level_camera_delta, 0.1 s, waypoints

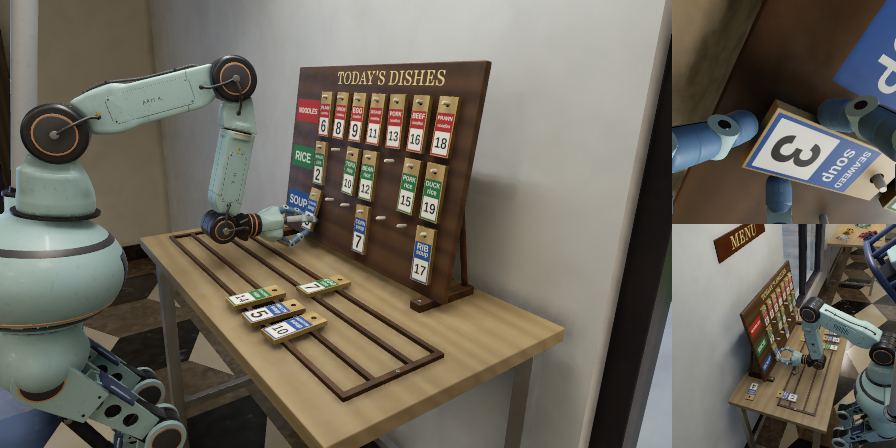R -78 374 1237, 81 13 57, 12 -99 6, 48, tips 0 -27 144, 31 14 146, -32 14 146. Base. Camera 1201, 0 29 96, 100 -1 0

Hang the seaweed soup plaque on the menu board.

R480490495499501500537t500478502i514511500m488511501 B500500500
